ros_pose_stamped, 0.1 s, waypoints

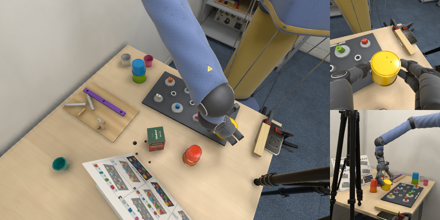R 520 -379 132, -28 52 -81, 83 56 7, 67, tips 0 -45 176, 15 44 178, -15 44 178. Base. Camera 831 -669 783, -49 4 -87, -4 100 7
pose: {position: {x: 0.5195, y: -0.3794, z: 0.1324}, orientation: {x: -0.438, y: -0.845, z: -0.175, w: 0.254}}
gripper: {position: 0.0667}
thumb: {thumb_x: 0.0000, thumb_y: -0.0449, thumb_z: 0.1763}
index: {index_x: 0.0152, index_y: 0.0441, index_z: 0.1779}
middle: {middle_x: -0.0152, middle_y: 0.0445, middle_z: 0.1780}
base: {forward: 0.0000, left: 0.0000, turn_left: 0.000}

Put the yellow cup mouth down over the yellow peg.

pose: {position: {x: 0.4895, y: -0.3808, z: 0.1124}, orientation: {x: -0.442, y: -0.775, z: -0.254, w: 0.374}}
gripper: {position: 0.0523}
thumb: {thumb_x: 0.0000, thumb_y: -0.0365, thumb_z: 0.1747}
index: {index_x: 0.0152, index_y: 0.0366, index_z: 0.1770}
middle: {middle_x: -0.0152, middle_y: 0.0369, middle_z: 0.1771}
base: {forward: 0.0000, left: -0.0001, turn_left: -0.001}
